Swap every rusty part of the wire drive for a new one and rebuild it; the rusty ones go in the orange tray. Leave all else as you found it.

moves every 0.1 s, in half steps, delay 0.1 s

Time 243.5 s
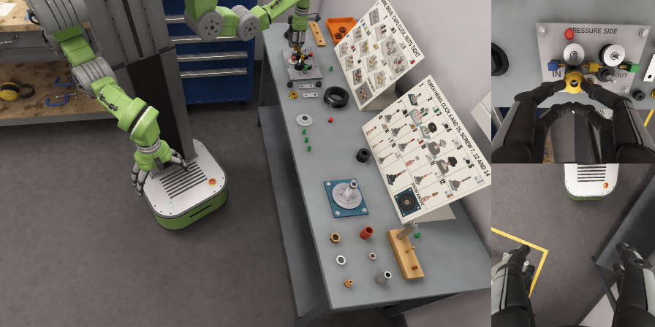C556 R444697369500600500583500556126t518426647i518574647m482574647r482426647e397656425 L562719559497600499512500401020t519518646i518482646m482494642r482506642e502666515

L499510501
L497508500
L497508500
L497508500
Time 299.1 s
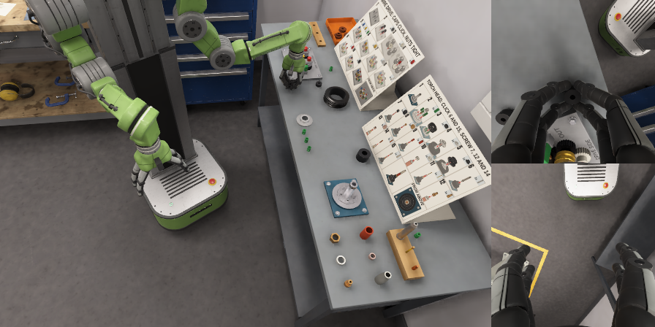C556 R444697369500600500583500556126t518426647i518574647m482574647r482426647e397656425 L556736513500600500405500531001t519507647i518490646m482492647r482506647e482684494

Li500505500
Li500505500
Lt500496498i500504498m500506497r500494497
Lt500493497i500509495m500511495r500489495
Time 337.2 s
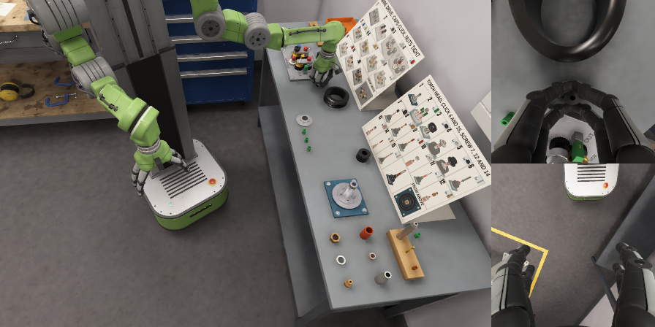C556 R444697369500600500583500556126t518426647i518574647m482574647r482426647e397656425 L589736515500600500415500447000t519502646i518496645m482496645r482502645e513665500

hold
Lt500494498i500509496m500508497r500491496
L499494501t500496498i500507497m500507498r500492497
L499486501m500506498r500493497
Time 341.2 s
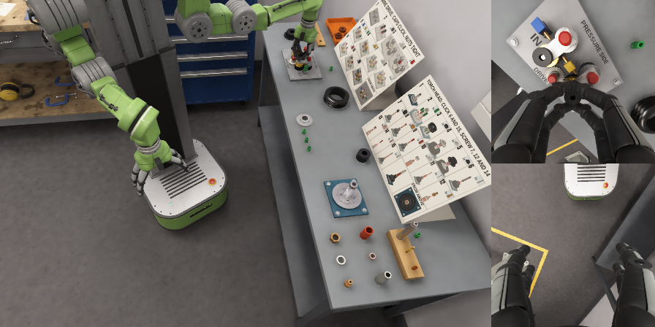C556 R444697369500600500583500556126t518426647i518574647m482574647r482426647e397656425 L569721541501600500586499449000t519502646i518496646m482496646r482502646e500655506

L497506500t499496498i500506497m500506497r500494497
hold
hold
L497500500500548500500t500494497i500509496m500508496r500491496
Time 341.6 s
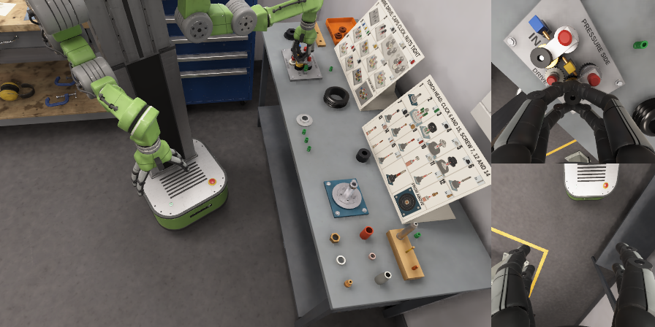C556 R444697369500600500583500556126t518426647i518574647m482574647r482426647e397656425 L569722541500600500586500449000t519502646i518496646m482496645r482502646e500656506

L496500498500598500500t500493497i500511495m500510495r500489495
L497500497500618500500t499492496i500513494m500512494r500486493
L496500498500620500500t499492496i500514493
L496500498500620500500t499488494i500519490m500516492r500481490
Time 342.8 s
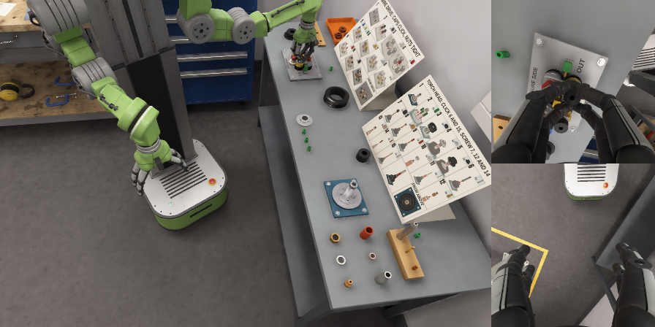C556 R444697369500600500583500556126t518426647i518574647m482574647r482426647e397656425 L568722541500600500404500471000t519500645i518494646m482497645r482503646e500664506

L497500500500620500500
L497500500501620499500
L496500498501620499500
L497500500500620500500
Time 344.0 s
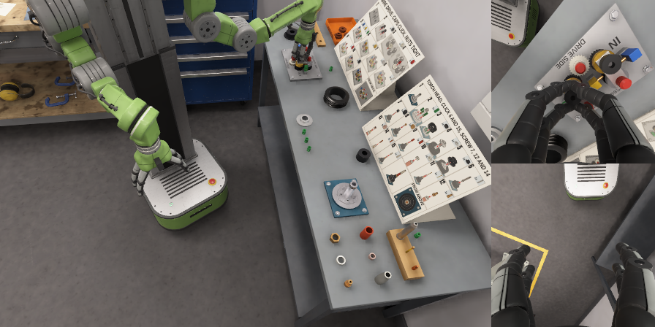C556 R444697369500600500583500556126t518426647i518574647m482574647r482426647e397656425 L569722541501600500569500572000t519500645i518494646m482498645r482505647e501674507

L499500499500612500500t499505500i500501498m500497500r500498497
L497500500500570500500t499513501i500493500m500489502r500508499
L497498500500518500500t499513502i500491501m500488502r500509500
L497494500501456499500t500513502i500489502m500488502r500510501e500500500
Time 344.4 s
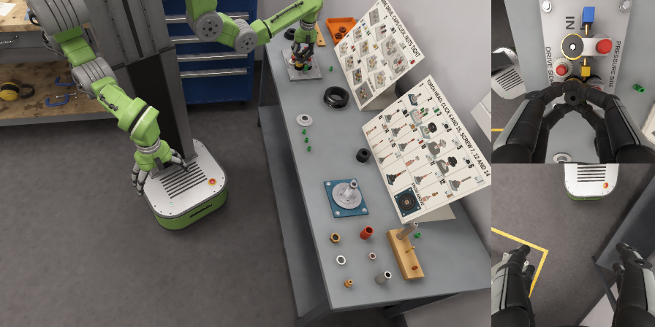C556 R444697369500600500583500556126t518426647i518574647m482574647r482426647e397656425 L569723541500600499600500507000t519504645i518494645m482497644r482505645e501675507

L497492500501408499500t500506501i500494501m500493501r500506501
L497492500500384500500t500501500i500498500m500498500r500502500
L497492500499380501500t500498500i500501500
L499494501500380500500m500501500
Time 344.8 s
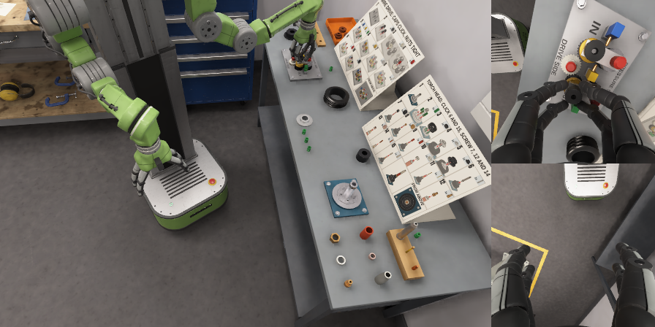C556 R444697369500600500583500556126t518426647i518574647m482574647r482426647e397656425 L568722541500600500582500557016t518516647i518485647m482485646r482515646e501674507

L497496500500380500500e497490500
L497496500500382500500
L497496500500382500500
L497498500500380500500
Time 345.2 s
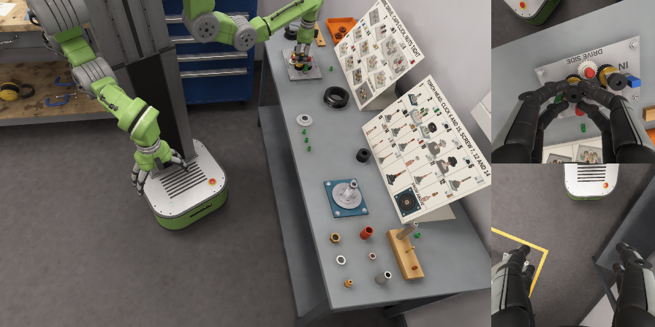C556 R444697369500600500583500556126t518426647i518574647m482574647r482426647e397656425 L568721541500600500498500600012t518514647i518486647m482486646r482514646e500670507

L497498500500380500500
L497498500500380500500
L499498501500380500500
L497498500500380500500e499488501
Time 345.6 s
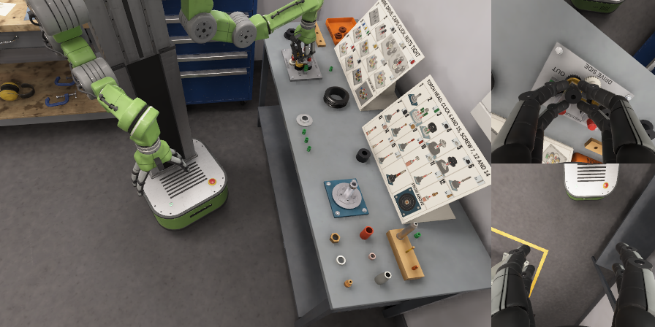C556 R444697369500600500583500556126t518426647i518574647m482574647r482426647e397656425 L568721541500600500429500570012t518514647i518486647m482486646r482514646e500667507

L497498500499382499500
L499498501500382500500
L496498501500380500500
L497498500500380500500
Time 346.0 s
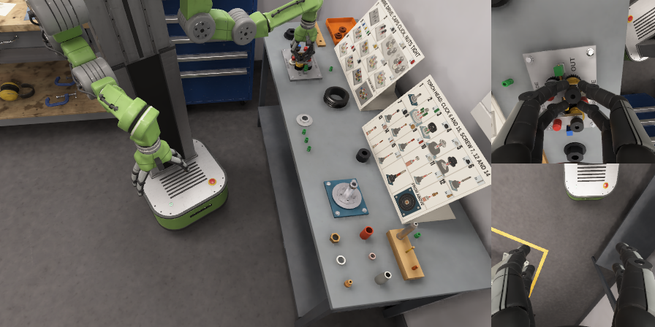C556 R444697369500600500583500556126t518426647i518574647m482574647r482426647e397656425 L569721541500600500400500490012t518514647i518486647m482486646r482514646e500664507

L497498500500380500500e499488499
L497498500500380500500
L497500500500382500500
L497500500500382500500
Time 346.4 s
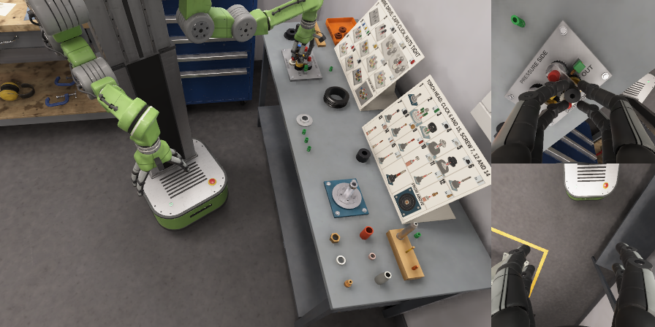C556 R444697369500600500583500556126t518426647i518574647m482574647r482426647e397656425 L568721541500600500444500417012t518514647i518486647m482486646r482514646e500661507

L497500500500380500500
L497502500500380500500
L499502501500380500500t500497500i500503500m500502500r500498500e499490499
L499500501500380500500t500495500i500505500m500505500r500496500
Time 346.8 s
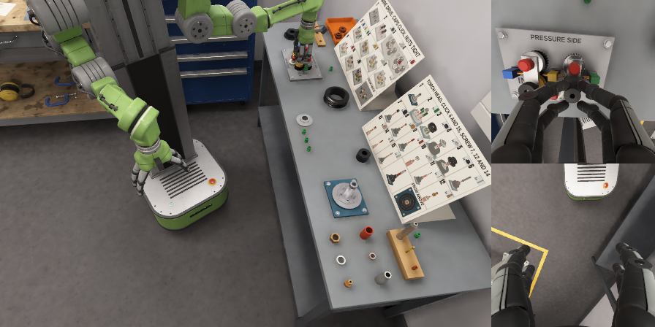C556 R444697369500600500583500556126t518426647i518574647m482574647r482426647e397656425 L568722541500600499528499404012t518514647i518486647m482486646r482514646e500657507

L497498500500390500500t500495500i500505500
L497498500500430500500t500495500i500505500m500505500r500496500
Lt500495500i500505500m500505500r500496500
L497498500500496500500t500495500i500505500m500505500r500496500
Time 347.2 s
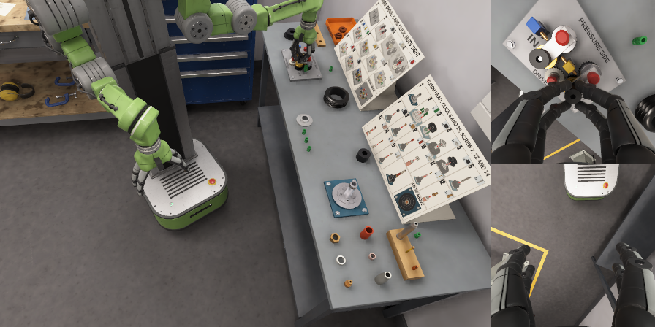C556 R444697369500600500583500556126t518426647i518574647m482574647r482426647e397656425 L569722541500600499585500447002t518509647i518491647m482491646r482511646e500654507

Lm500504500r500495500
Li500503499m500501500r500499500
L497498500501508499500t500492496i500511495m500509496r500492496
L497500500501550499500t500487494i500518492m500516492r500485493
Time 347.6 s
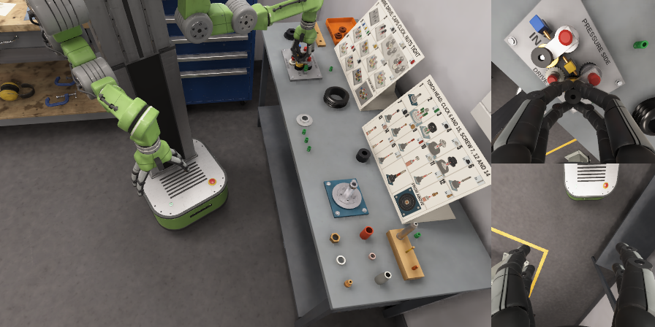C556 R444697369500600500583500556126t518426647i518574647m482574647r482426647e397656425 L569722541500600499586500449000t518507648i518493648m482493647r482508647e500654507

L497500500500594500500t500483491i500522488m500521488r500480489
L497498500500614500500t500488494i500518491m500517491r500484492
Re500498500 L497498500500620500500t499488493i500520489m500517491r500483491e500522500
L496498498500620500500t499488494i500520489
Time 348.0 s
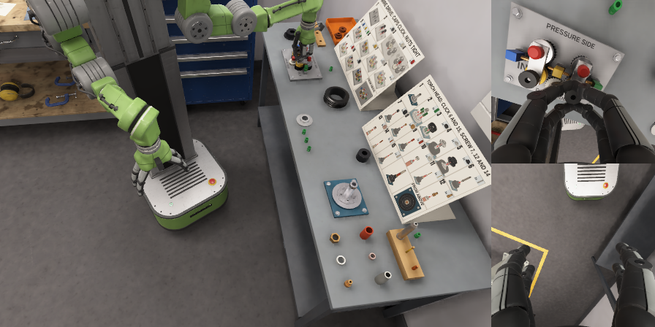C556 R444697369500600500583500556126t518426647i518574647m482574647r482426647e397656425 L568722541500600500536500407000t519502646i518495647m482498645r482505645e500656506

L496498498500620500500
L497498500500620500500t499490495i500519490m500515492r500485492
L497498500500620500500t499492495i500517491m500513493r500487493
L497498500499618499500t499492496i500517492r500487494
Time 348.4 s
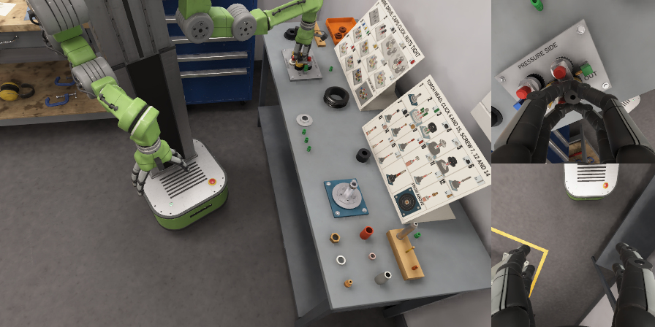C556 R444697369500600500583500556126t518426647i518574647m482574647r482426647e397656425 L569722541500600500451500413000t519501646i518495647m482498645r482505645e500660506

L497498500499620499500t499488494i500521489m500517491r500483491
Re500498500 L497498500500620500500e501522501
L496498498500620500500
L497498500500618500500i500522488r500482491
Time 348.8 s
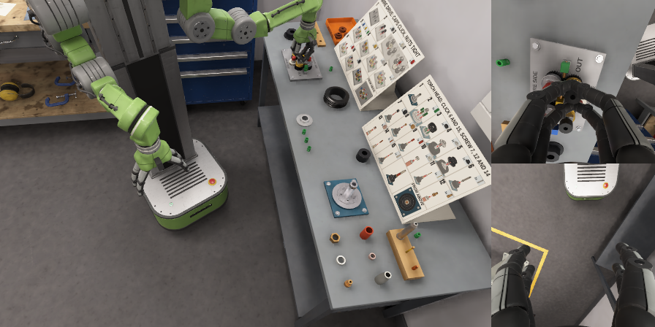C556 R444697369500600500583500556126t518426647i518574647m482574647r482426647e397656425 L568722541500600500402500482000t519501646i518494647m482498646r482505645e500664507

L499498499500618500500m500517490
L497498497500620500500
L496498498500620500500
L496498498500620500500
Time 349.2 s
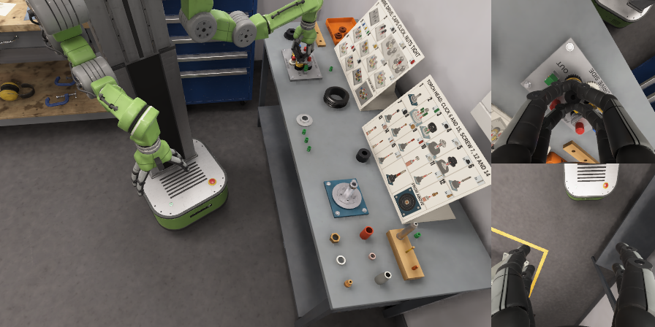C556 R444697369500600500583500556126t518426647i518574647m482574647r482426647e397656425 L569722541500600500423500564000t519501646i518494647m482499645r482505646e500667507

L496498498500620500500
L496498498500620500500
L496498498500620500500r500480489
Re501500501 L497498500500620500500e501522501
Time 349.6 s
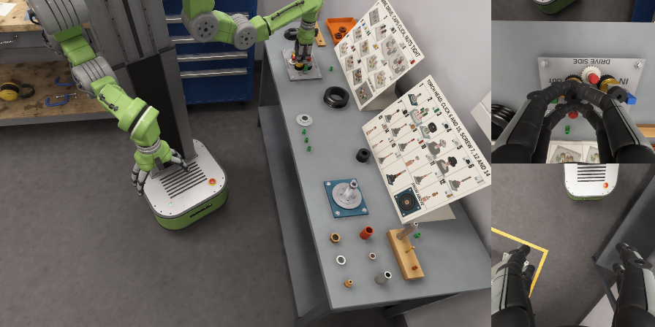C556 R444697369500600500583500556126t518426647i518574647m482574647r482426647e397656425 L569722541500600500500500600000t519501646i518494647m482499645r482506647e500670507

L497498500499620499500
L497498500499620499500
L497498500501618499500m500516491r500480489
L497498500501620499500t499494496i500515492m500509495r500486493
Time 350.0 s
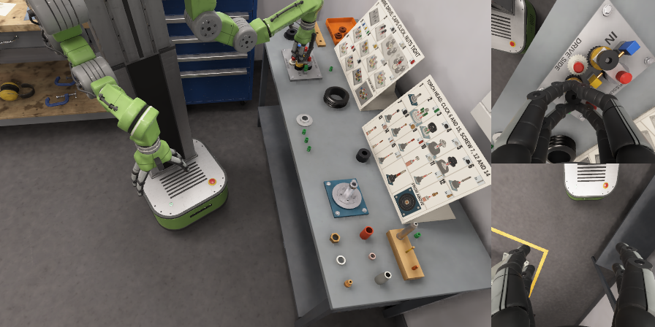C556 R444697369500600500583500556126t518426647i518574647m482574647r482426647e397656425 L568722541500600499577500564000t519501646i518495647m482499645r482507647e501674507

L497498500500612500500t499505499i500502497m500497499r500498497
L497498500500570500500t499512501i500493500m500488502r500506500
L499498499500518500500t499512501i500490500m500487502r500508500
L499494499500456500500t500512502i500489501m500486503r500509502
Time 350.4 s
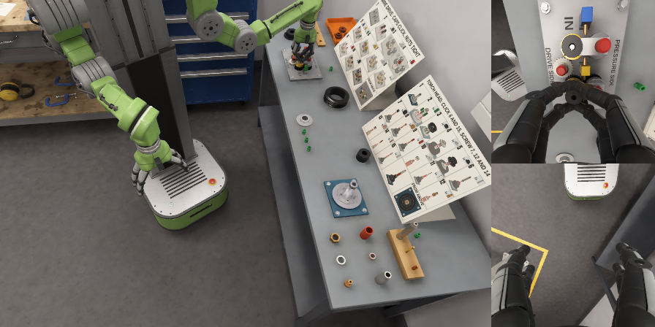C556 R444697369500600500583500556126t518426647i518574647m482574647r482426647e397656425 L568722541500600500600500506000t518508645i518493646m482494645r482508645e501676507

L497494500500408500500t500507501m500492501r500505501
L497494500500384500500t500502500i500498500m500498500r500501500
L496496501500380500500t500499500
L499496501500380500500t500498500
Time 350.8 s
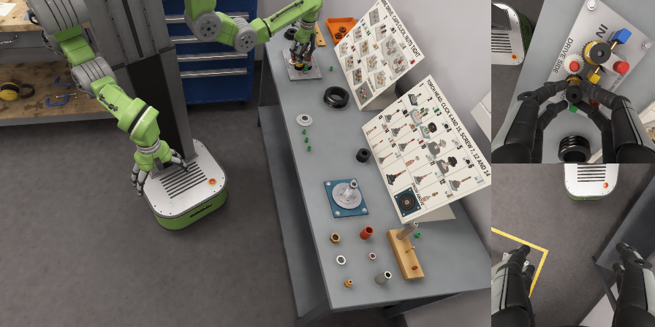C556 R444697369500600500583500556126t518426647i518574647m482574647r482426647e397656425 L568722541500600500575500566016t518516647i518485646m482485647r482514647e501674507

L499498501500380500500t500498500i500501500
L499498501500380500500e499492499
L497498500500382500500
L497498500500380500500
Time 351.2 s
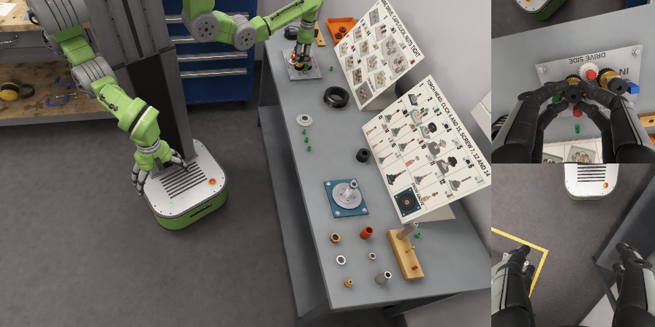C556 R444697369500600500583500556126t518426647i518574647m482574647r482426647e397656425 L569721541500600500497500600013t518514647i518486646m482485647r482514646e501671507

L497498500500380500500
L497498500500380500500
L497498500500382500500
L497498500500382500500
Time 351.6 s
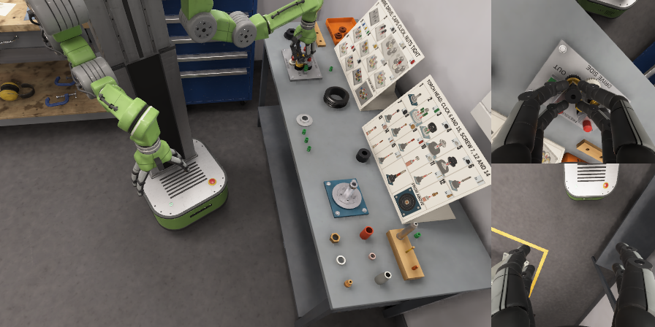C556 R444697369500600500583500556126t518426647i518574647m482574647r482426647e397656425 L568721541500600500421500562012t518514647i518486646m482485647r482514646e500668507

L497498500500380500500
L499498501499380499500e499490501
L497498500499382499500
L497498500500380500500
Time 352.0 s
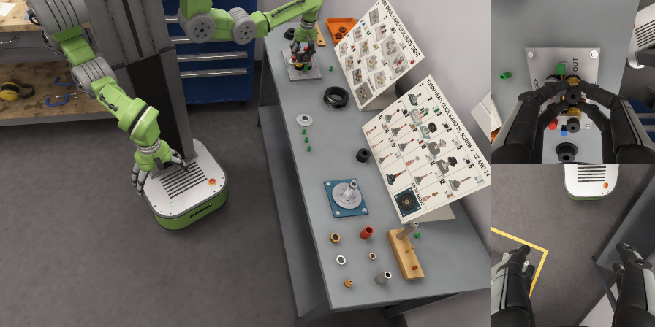C556 R444697369500600500583500556126t518426647i518574647m482574647r482426647e397656425 L569721541500600500402500479012t518514647i518486646m482485647r482514646e500664507

L497498500500380500500
L497498500500382500500
L496498501500382500500
L497498500500380500500
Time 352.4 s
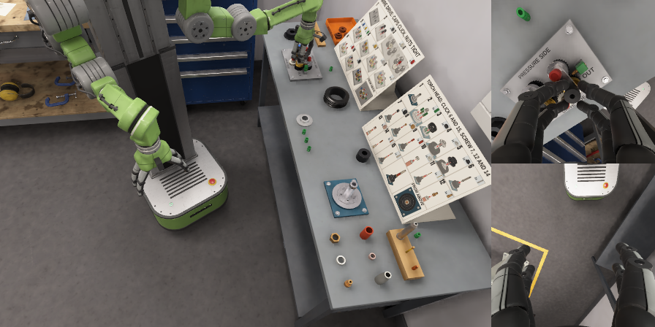C556 R444697369500600500583500556126t518426647i518574647m482574647r482426647e397656425 L568721541500600500453500412012t518514647i518486646m482485647r482514646e500661506

L499500501500380500500e500488500
L499502501500380500500
L497502500500380500500t500497500i500502500m500503500r500498500
L497500500500382500500t500495500i500504500m500505500r500496500
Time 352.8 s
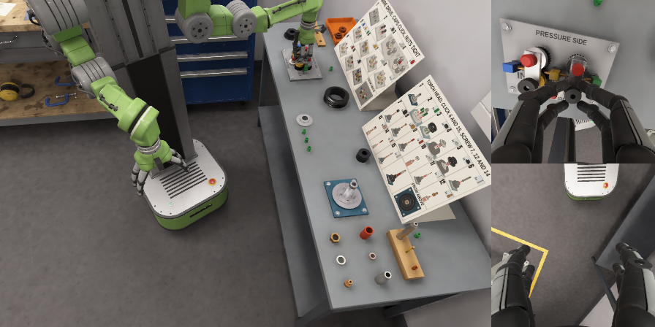C556 R444697369500600500583500556126t518426647i518574647m482574647r482426647e397656425 L568722541500600500538500408012t518514646i518486646m482485647r482514646e500657507

L497498500500390500500i500504500m500505500r500496500
L497498500500428500500t500495500i500505500m500505500r500496500
Lt500501500i500505500m500505500r500495500
Li500505500m500505500
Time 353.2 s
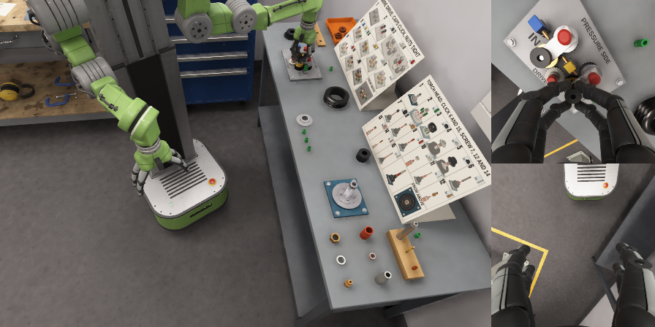C556 R444697369500600500583500556126t518426647i518574647m482574647r482426647e397656425 L568722541500600500586500449003t518509647i518490647m482491647r482510646e500654507

Li500505500m500504500r500495500
L497498500500508500500t500496499i500504498m500503498r500497499
L499498499500548500500t500492497i500508496m500508496r500492496e499512499
L499498499500594500500t500491497i500508495m500509495
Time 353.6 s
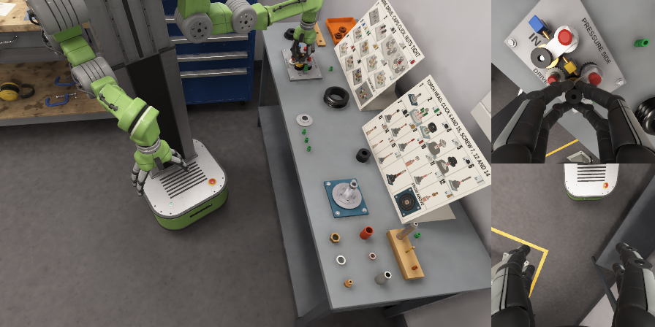C556 R444697369500600500583500556126t518426647i518574647m482574647r482426647e397656425 L568722541500600500578500438000t518508646i518494646m482494646r482507647e500655507

L497498500500616500500i500509496m500510496r500491496
L497498500499620499500t500493497i500511495m500511495r500490495
L497498500499620499500t500492497i500513494m500513494r500488494
L497498500500618497500t500491496i500515493m500515493r500486493
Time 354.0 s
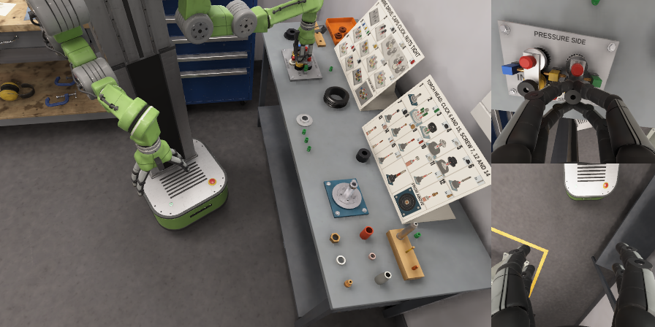C556 R444697369500600500583500556126t518426647i518574647m482574647r482426647e397656425 L568722541500600500514500401000t519506645i518493646m482495646r482506646e500657507

Re500498500 L497498500501620499500t500490495i500517491m500516491r500484491e499524499
L497498500500620500500t500489494i500518490m500518490r500482490
L497498500500620500500
L497498500500620500500i500519491r500482491
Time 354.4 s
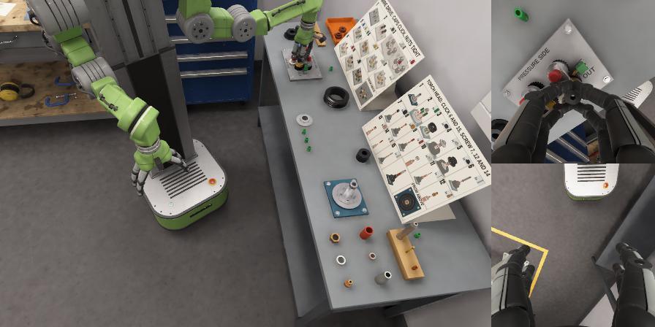C556 R444697369500600500583500556126t518426647i518574647m482574647r482426647e397656425 L569722541500600500433500426000t519505645i518494646m482495646r482506646e500662506

L496498498500620500500
L496498498500620500500
L497498500500620500500
L497498500500618500500
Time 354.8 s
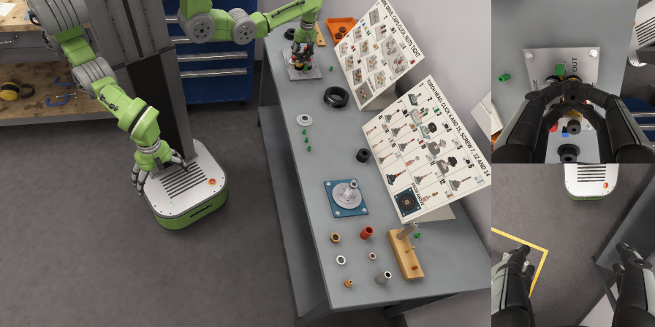C556 R444697369500600500583500556126t518426647i518574647m482574647r482426647e397656425 L568722541500600500400500504000t519505645i518494646m482495646r482506646e500665506

L497498500500618500500
Re500498500 L496498498500620500500e501522501
L496498498500620500500
L497498500500620500500
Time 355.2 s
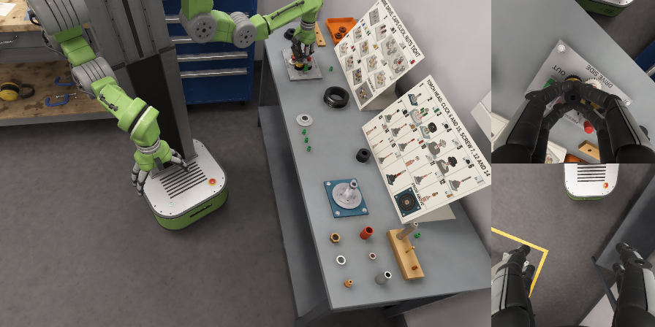C556 R444697369500600500583500556126t518426647i518574647m482574647r482426647e397656425 L568722541500600500439500579000t519505645i518494646m482495646r482506646e500668507

L497498500500620500500
L496498498500620500500
L496498498500620500500
L497498500500620500500
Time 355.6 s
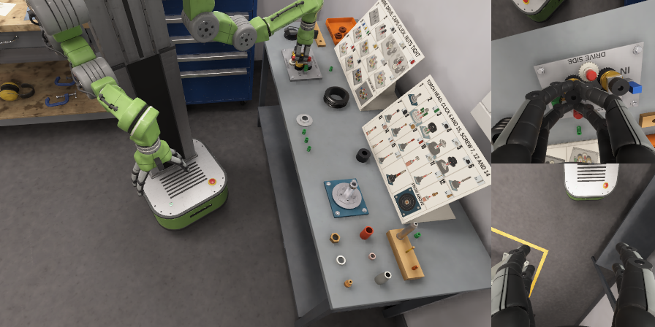C556 R444697369500600500583500556126t518426647i518574647m482574647r482426647e397656425 L569722541500600500522500598000t519505645i518494646m482496646r482506646e500671507

L497498500499620499500
L497498500499620499500i500518491
L497498500501620499500t500494497i500512494m500511494r500488494
L497498500501612499500t500502499i500501498m500500498r500499498
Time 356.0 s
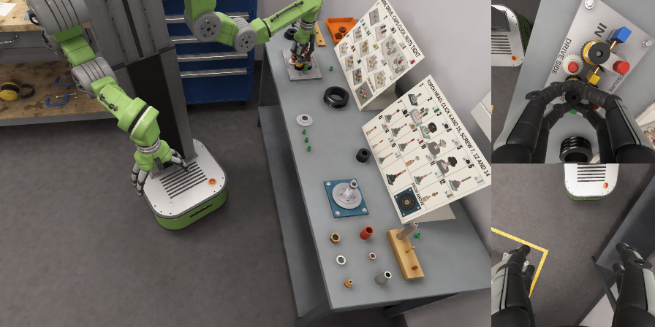C556 R444697369500600500583500556126t518426647i518574647m482574647r482426647e397656425 L568723541500600499589500546000t519505645i518494646m482496646r482506646e501674507

L497498500500570500500t500508501i500493500m500492500r500507500
L497498500500518500500t499508501i500492501m500491501r500507501
L497496500500456500500i500492501
L497494500500408500500
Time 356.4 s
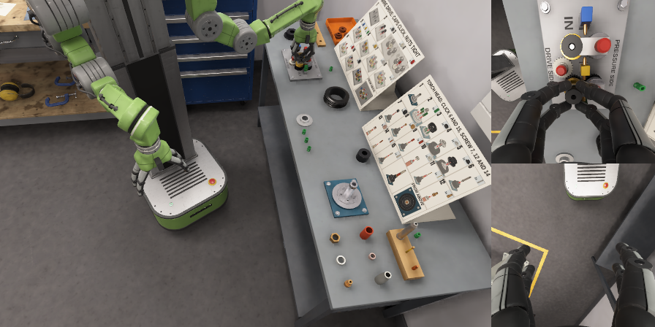C556 R444697369500600500583500556126t518426647i518574647m482574647r482426647e397656425 L568723541500600500599500511008t519512646i518489646m482489646r482512646e501675507

L497494500500384500500i500498500e499490499
L497494500500380500500
L497498500500380500500
L499498501500382500500
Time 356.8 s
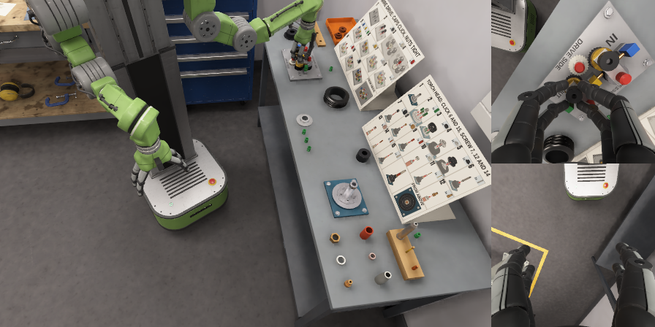C556 R444697369500600500583500556126t518426647i518574647m482574647r482426647e397656425 L568722541500600500559500581013t518514646i518486646m482486646r482514647e501673507

L499498501500382500500
L497498500500380500500
L497498500500380500500e499490499
L497498500500380500500
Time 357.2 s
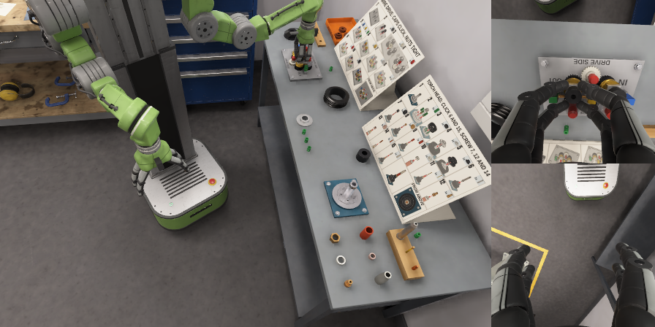C556 R444697369500600500583500556126t518426647i518574647m482574647r482426647e397656425 L568722541500600500465500594013t518514646i518486646m482486646r482514647e500669507

L499498501499380499500
L499498501499382499500
L497498500500382500500
L497498500500380500500
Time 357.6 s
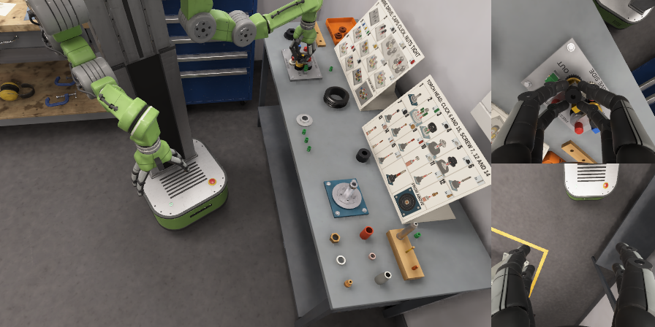C556 R444697369500600500583500556126t518426647i518574647m482574647r482426647e397656425 L568722541500600500406500534013t518514646i518486646m482486646r482514647e500666507

L497496500500380500500
L497498500500380500500e500488500
L497498500500380500500
L497498500500382500500
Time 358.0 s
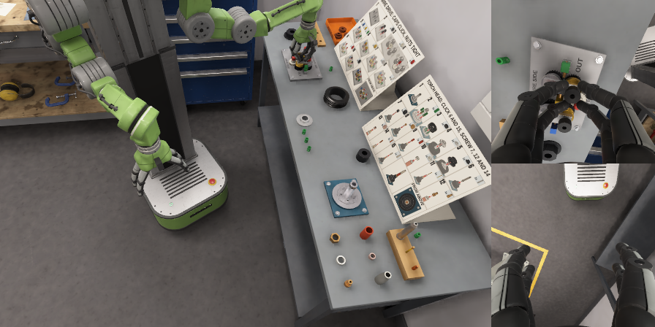C556 R444697369500600500583500556126t518426647i518574647m482574647r482426647e397656425 L568722541500600500409500459013t518514646i518486646m482486646r482514647e500663506

L497498500500382500500
L497498500500380500500
L497498500500380500500
L499500501500380500500e500490500
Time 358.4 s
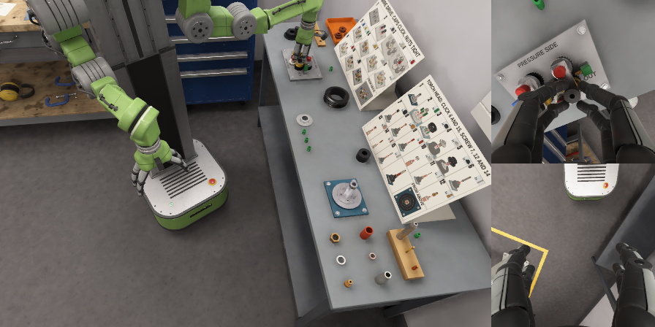C556 R444697369500600500583500556126t518426647i518574647m482574647r482426647e397656425 L568722541500600500474500403013t518514646i518486646m482486646r482514647e500659506

L499502501500382500500
L497502500500380500500t500498500i500502500m500502500r500497500
L497500500501380499500t500496500i500504500m500504500r500495500
L497500500501390499500i500504500r500495500
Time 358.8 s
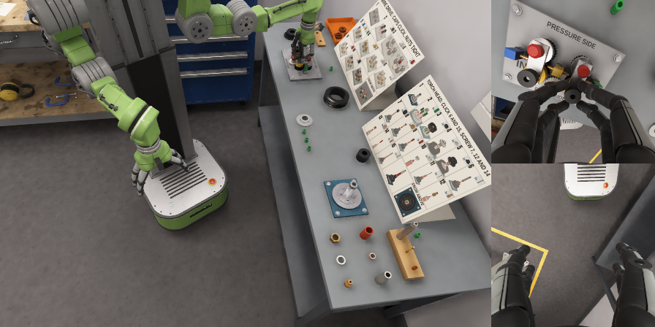C556 R444697369500600500583500556126t518426647i518574647m482574647r482426647e397656425 L568723541500600499557500418011t518513646i518486646m482487646r482513647e500656507

L497498500500430500500t500496500i500504500m500504500r500494500
L497498500500472500500t500501500i500505500m500504500r500494500
Lm500504500
Li500505500m500505500
